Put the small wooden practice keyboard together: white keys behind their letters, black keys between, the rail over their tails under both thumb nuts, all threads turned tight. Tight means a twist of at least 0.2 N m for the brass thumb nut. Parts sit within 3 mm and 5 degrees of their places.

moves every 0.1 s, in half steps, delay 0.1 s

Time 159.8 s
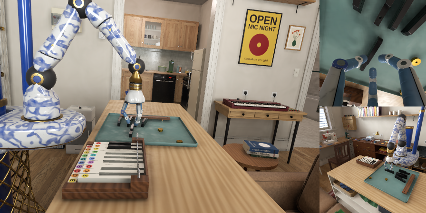C512 R476572486500600500600500501030t500477647i520511647m480512647e417455477

R500502500
R500504500
R500510500500498500500
R499516502
R499524502499498502500
R499530502
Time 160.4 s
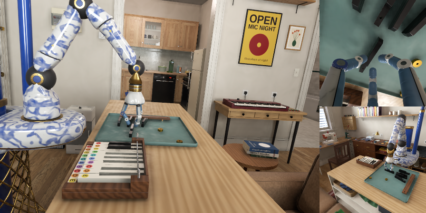C512 R476574486500600500600500502030t500477647i520511647m480512647e418455478

R500528500
R498520499
hold
R500504500
hold
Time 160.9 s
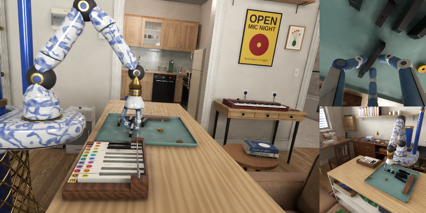C512 R476578486500600500600500502030t500477647i520511647m480512647e421457478

Rt500506500i496498500m505497500
hold
Rt500506499i496498500m505497499
Rt500506499i496498500m506497499
Rt500501500i496497500m505497500
Ri495497500m500499500
